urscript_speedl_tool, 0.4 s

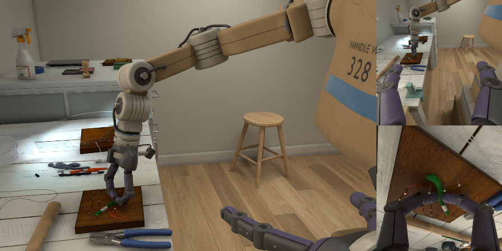R -177 439 710, -20 97 -16, 63 0 -78, 5, tips 0 -10 130, 0 12 130. L 117 199 308, -17 18 97, 98 -1 17, 126, tips 0 75 146, 0 -74 147. Camera 1210, 0 32 95, 100 0 0

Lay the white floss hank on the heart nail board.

speedl(in_tool([0.000, 0.000, 0.000, 0.00, 0.00, 0.00]), a=5) # right
rq_move(225) # right
set_thumb([0.000, -0.003, -0.003]) # right
set_index([0.000, 0.000, 0.000]) # right
speedl(in_tool([0.000, 0.000, 0.000, 0.00, 0.00, 0.00]), a=5) # left
rq_move(0) # left
set_thumb([0.000, 0.000, 0.000]) # left
set_index([0.000, 0.000, 0.000]) # left
